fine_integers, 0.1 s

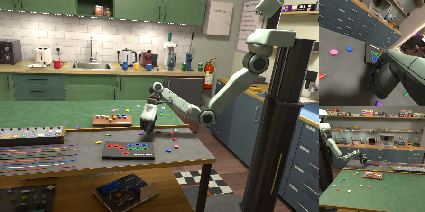R 638 125 44, -1 -1 -100, 30 96 -1, 4, tips 22 39 128, 24 69 130, 8 54 76, -14 52 67. Base. Camera 613 1391 630, -1 -95 -31, -100 -1 7
63837,12524,4387,-4689,-30983,130,379,2186,3879,12823,2434,6950,13018,840,5387,7590,-1415,5175,6725,0,0,0

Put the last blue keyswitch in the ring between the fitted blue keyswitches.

66119,16169,4386,-2176,-31333,26,0,2273,4198,12659,2505,6627,12852,841,5387,7652,-1368,5111,6737,1,0,-2
